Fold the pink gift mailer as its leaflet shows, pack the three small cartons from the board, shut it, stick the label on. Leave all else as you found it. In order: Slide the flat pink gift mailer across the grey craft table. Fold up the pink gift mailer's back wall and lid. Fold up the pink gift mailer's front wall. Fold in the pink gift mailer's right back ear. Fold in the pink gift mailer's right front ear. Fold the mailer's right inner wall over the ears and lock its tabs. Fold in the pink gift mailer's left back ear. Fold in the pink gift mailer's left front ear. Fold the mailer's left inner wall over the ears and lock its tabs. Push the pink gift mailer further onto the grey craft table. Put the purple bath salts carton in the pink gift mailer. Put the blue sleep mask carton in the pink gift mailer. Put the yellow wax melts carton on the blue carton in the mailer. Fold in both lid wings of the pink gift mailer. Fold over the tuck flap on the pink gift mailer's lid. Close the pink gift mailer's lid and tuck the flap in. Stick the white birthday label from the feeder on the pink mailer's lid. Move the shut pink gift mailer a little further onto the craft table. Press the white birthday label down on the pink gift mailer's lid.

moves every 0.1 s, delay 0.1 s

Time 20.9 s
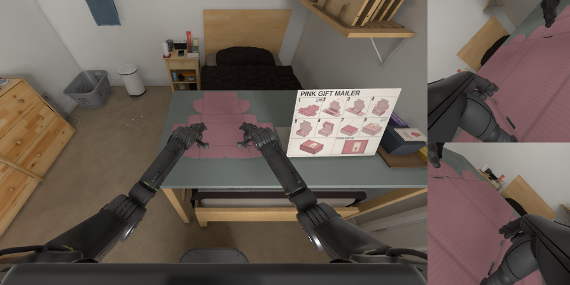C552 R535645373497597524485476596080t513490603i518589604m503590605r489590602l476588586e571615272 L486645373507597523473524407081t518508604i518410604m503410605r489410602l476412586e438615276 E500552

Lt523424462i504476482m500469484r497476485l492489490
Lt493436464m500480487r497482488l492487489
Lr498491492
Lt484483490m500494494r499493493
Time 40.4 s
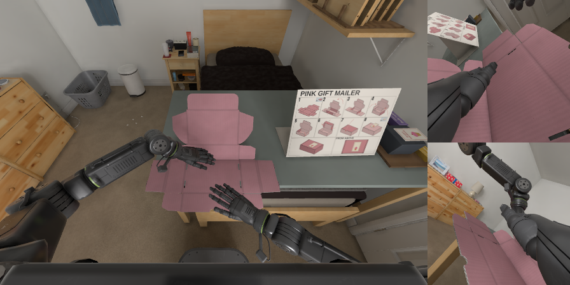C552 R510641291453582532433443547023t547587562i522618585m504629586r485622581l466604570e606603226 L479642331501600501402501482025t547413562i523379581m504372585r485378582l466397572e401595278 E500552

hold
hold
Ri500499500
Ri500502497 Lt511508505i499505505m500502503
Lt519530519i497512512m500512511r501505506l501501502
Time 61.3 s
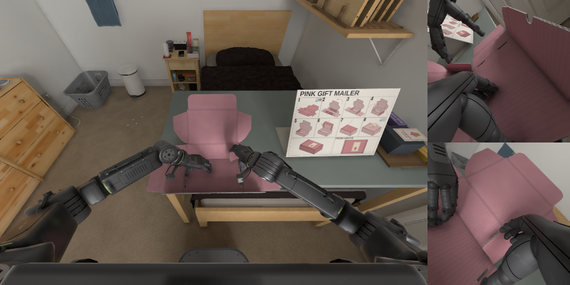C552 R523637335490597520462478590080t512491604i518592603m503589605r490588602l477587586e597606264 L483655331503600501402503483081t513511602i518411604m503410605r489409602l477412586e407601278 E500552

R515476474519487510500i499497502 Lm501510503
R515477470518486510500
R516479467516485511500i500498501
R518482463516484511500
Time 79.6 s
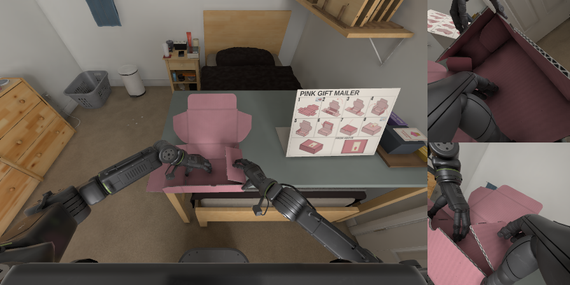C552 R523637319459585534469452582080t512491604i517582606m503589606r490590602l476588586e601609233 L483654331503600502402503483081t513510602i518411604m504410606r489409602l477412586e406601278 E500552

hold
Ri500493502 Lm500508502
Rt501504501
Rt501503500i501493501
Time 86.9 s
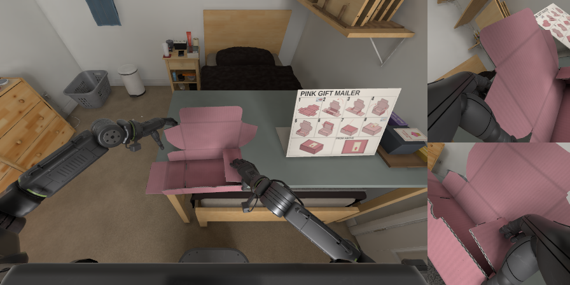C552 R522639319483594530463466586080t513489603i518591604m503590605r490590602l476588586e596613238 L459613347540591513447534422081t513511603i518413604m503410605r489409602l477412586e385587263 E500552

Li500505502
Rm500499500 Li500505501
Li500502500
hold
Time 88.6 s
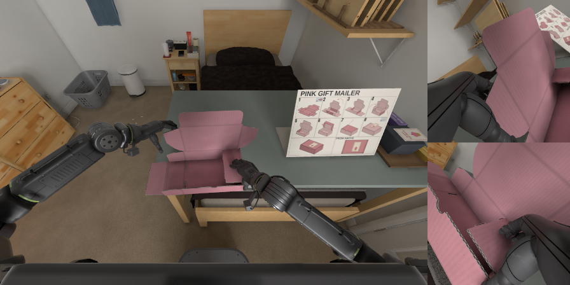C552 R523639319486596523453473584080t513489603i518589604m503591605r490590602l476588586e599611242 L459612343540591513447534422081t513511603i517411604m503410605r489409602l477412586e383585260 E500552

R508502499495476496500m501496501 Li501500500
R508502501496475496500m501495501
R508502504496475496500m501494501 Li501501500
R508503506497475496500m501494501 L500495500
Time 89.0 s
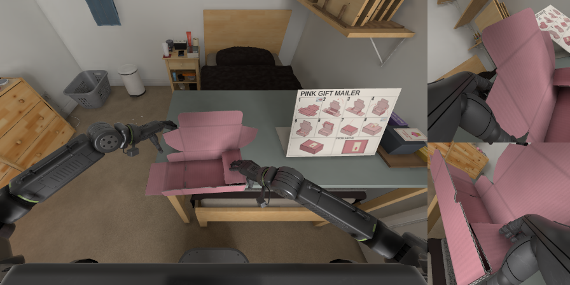C552 R525640319486598514430480569080t513489603i518589604m503592605r490590602l476588586e608601251 L459612342540591513447534422081t513511603i518411604m503410605r489409602l477412586e383585260 E500552

R507503509497476497500 L500478503
R506503510497476497500 L500462501i500498499
R505503511497476496500m501495501 L501462484
R505503511498475495500 L502474464
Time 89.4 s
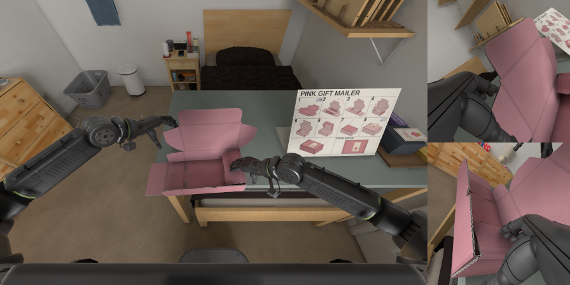C552 R528641321487599507413485548080t513489603i518589604m504589605r490590602l476588586e611593261 L459605343540591513447534422081t513511603i518415605m503410605r489409602l477412586e383584261 E500552

R504503512498475494500 L505496451500503502500
R503503512498475494500m500498501 L510513452500507505500
R502504512498476493500 L517526467500512509500
R502504512498477493500m499499501 L522531484500516511500
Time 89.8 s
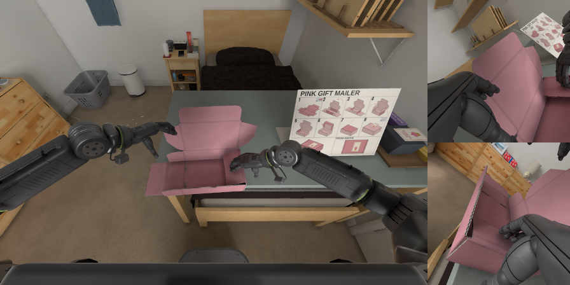C552 R529642326491600502403491522080t513490603i518589604m505588605r490590602l476588586e609590270 L461603329537592512443533424081t513511603i518415605m503410605r489409602l477412586e378577255 E500552

R501503508498484495500 L525531497499519513500
L526530503499520514500
Rm498499501 L527529504500520514500
R501500499 L527529504500520514500
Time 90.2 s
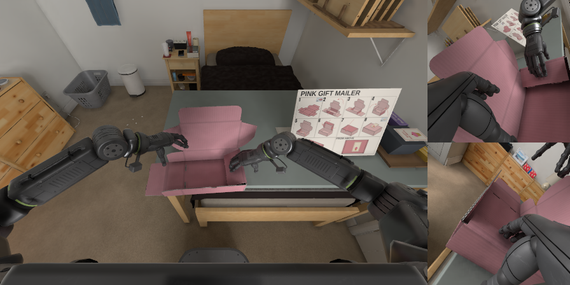C552 R530643328496600500400496505080t513490603i518589604m504589606r490590602l476588586e605591275 L468614327525597505425523438081t513511603i518415605m503410605r489409602l477412586e383584260 E500552

Rm498499500 L527530505500519514500
L526532505500519514500
R500501500 L525538505501520514500
L523545504501519512500
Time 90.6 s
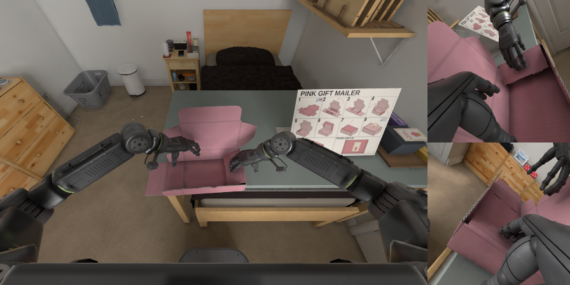C552 R530643328496600499400496504080t513490603i518589604m503590605r490590602l476588586e605590276 L476625329510599501411510456081t513511603i518415605m503410605r489409602l477412586e392591271 E500552

L518554502501517508500
L513558501500513504500
L508557499500510502500
Rm500498501 L505550499501508501500
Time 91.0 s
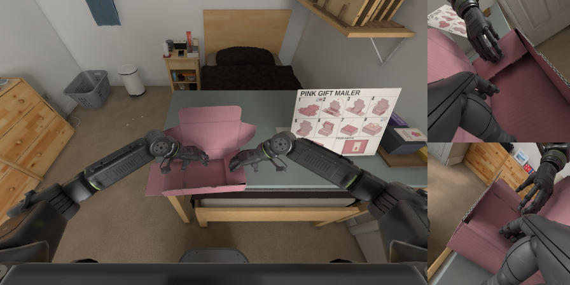C552 R530643328496600499400496504080t513490603i518589604m503590605r490590602l476588586e604591276 L481642330502600500404501474081t513511603i518415605m503410605r489409602l477412586e401597277 E500552

L504540499501506500500
L502528499501504500500
L501516499
Rm500498500 L500508499500501500500
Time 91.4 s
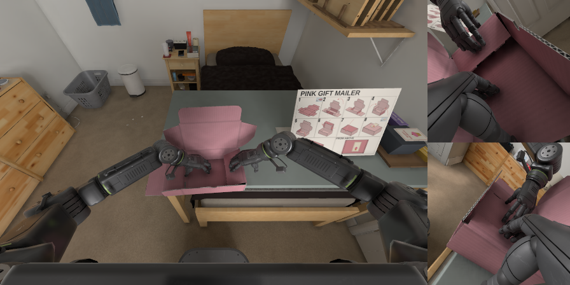C552 R530643328496600499400496504080t513490603i518589604m503590605r490590602l476588586e604591276 L483654330502600500402502480081t513511603i518415605m503411605r489409602l477412586e406601276 E500552

Li500496499
Li500495498
Li500495498
hold
Li500498499m500499502
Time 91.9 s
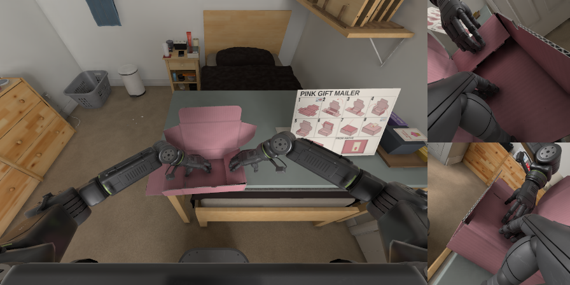C552 R530643328496600500400496505080t513490603i518589604m503590605r490590602l476588586e604591276 L483655331503600501402503481081t513511603i518413605m503411604r489409602l477412586e407601277 E500552

Lt499499500
hold
hold
Lt499498501i500497499
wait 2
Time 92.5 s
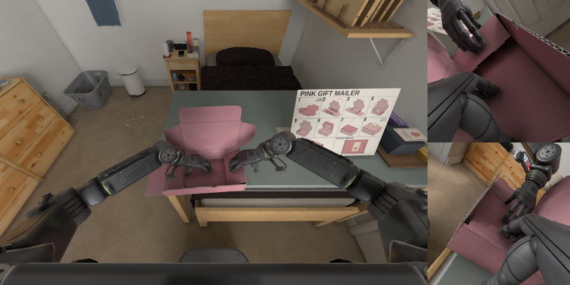C552 R530643328496600500400496505080t513490603i518589604m503589605r490590602l476588586e604591276 L483654331503600501402504481081t513511603i518414605m503411605r489409602l477412586e407601277 E500552

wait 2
Lm501498502
hold
Rm501499501
Lm500498501
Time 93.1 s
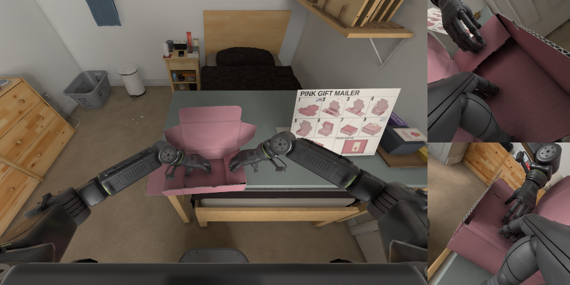C552 R530643328496600500400496505080t513490603i518589604m503590605r490590602l476588586e605591277 L483654331504600501402504481081t513511603i518412605m504411606r489409602l477412586e407601277 E500552

Lt499498500
Lm500498500
hold
hold
hold
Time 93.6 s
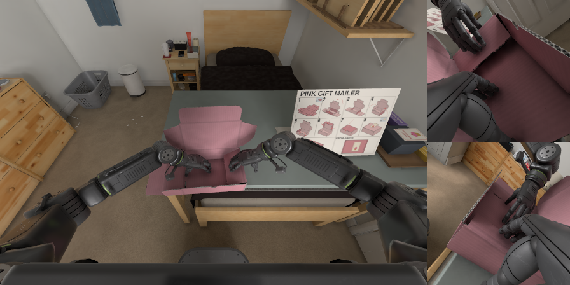C552 R530643328496600500400496505080t513490603i518589604m504590605r490590602l476588586e605591277 L483654331503600501402504481081t513511603i518412605m504410605r489409602l477412586e406601277 E500552

Lt498498500
Rm500498500 Lt498497501
hold
Lt499496501
Lt499495501
hold
Lm500498501
Lt499496501
Rm500498501 Lt498496500
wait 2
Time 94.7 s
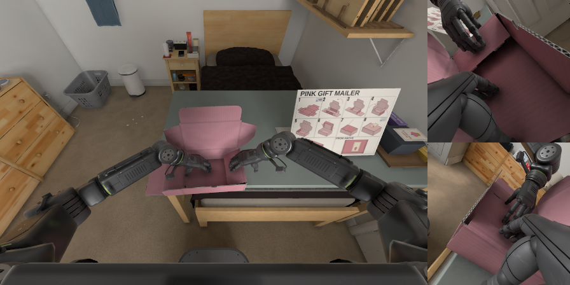C552 R530643328496600500400496505080t513490603i518589604m504590605r490590602l476588586e605591277 L483654331503600501402503481081t513510603i518412605m504410605r489409602l477412586e407601277 E500552

hold
R501501500
Lm500499501
Lt499497501
hold
Lm499499501
hold
Rm500498500
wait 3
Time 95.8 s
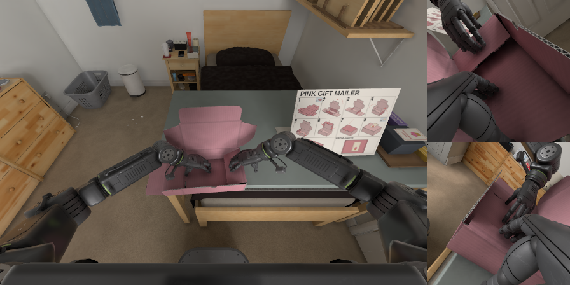C552 R530643328496600500400496505080t513490603i518589604m503590605r490590602l476588586e605591277 L483654331503600501402503481081t512509603i518412605m503410605r489409602l477412586e407601277 E500552

Lt500497500m500499500
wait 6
Lt500497501m499500502
hold
hold
R501503501500499500500t500507502i500498501r500498500l500498501
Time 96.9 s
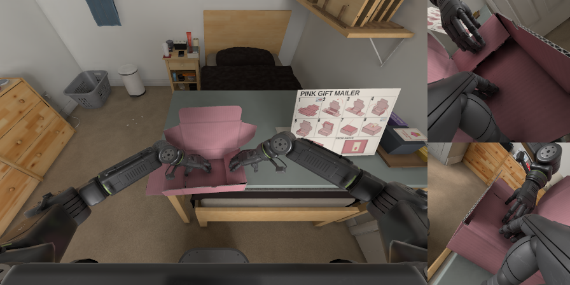C552 R530643328496600500400496505080t513490603i518589604m503590605r490590602l476588586e605591276 L483654331503600501402503481081t513510602i518412605m503410605r489409602l477412586e407601277 E500552

R502506502500498501500t500510501i500495501m500499500r500495500l500496502
R503508503t500510501
R503509504500498502500i500501500r500498500
R503509504500498502500t500506500r500501500
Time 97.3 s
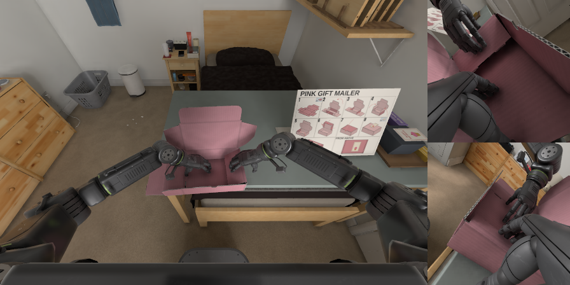C552 R530644329495600500400495503076t513499604i518587605m503589605r490587602l476585587e604592277 L483654331503600501402503481081t512509603i518412605m503410605r489409602l477412586e407601277 E500552

R503509504500497502500t500506500
R503509504t500506500l501496502
R503509504500497501500t500506500l501491504
R503508504500498502500t500506500l501486504
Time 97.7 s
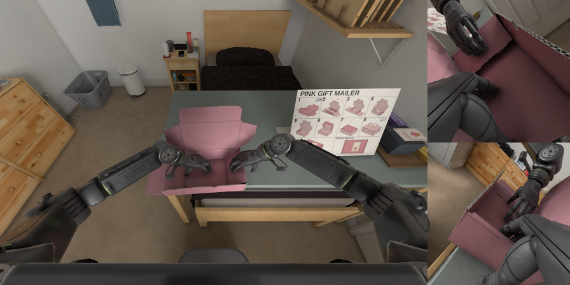C552 R531646330493600499400493500072t513505604i518589604m504590605r490589602l476584588e603593277 L483654331503600501402503481081t512510603i518412605m503410605r489409602l477412586e407601277 E500552

R503507504500497502500t500506500 Lm500500501
R503506504500498502500t500507500l500496502 Lt501497501
R504506504500498501500t500507500l499498501
R503506502500499501500t500508500
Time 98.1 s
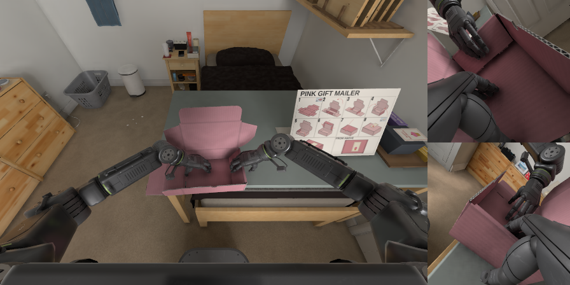C552 R531649331490600499401490497064t513512604i518589604m503589605r490588602l478576591e602594277 L483654331503600501402503481081t513509603i518412605m503410605r489409602l477412586e407601277 E500552

R502506501t500507500l499500500
R503507500t500506500
R503508500t500505500 Lt501497500
Rt500504500
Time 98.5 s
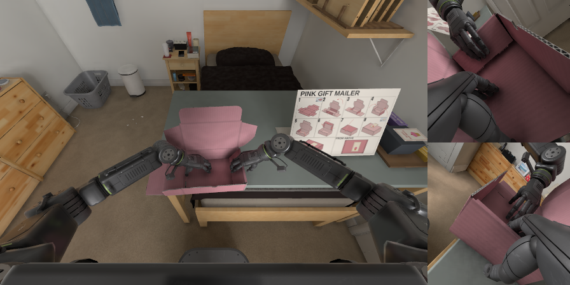C552 R531650332489599500401489495056t513520604i518589604m503589605r490588602l478579590e601594277 L483654331503600501402503481081t513509603i518412605m503410605r489409602l477412586e407601277 E500552

R502506500t500503500l499499500
Rt500503500
Lm500501501
hold
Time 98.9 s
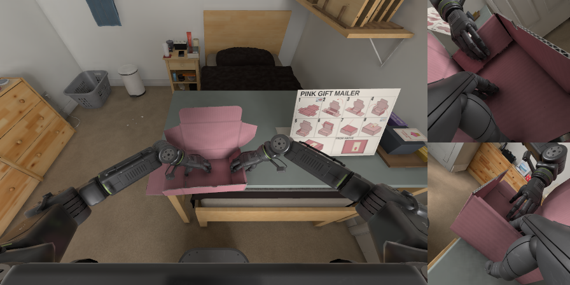C552 R531651332489599500401489495051t513525604i518589604m503589605r490588602l478581589e601595277 L483654331503600501402503481081t513509603i518412605m503409605r489409602l477412586e407601277 E500552

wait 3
Rt500499499i500496501m500498500r500499500l498501500 Lm500502501
Rt501510497i499490503m500495501r500498501
Rt502522491i499483504m500491501r500496501
Rt504530485i499478503m500488501r500495501l499498501
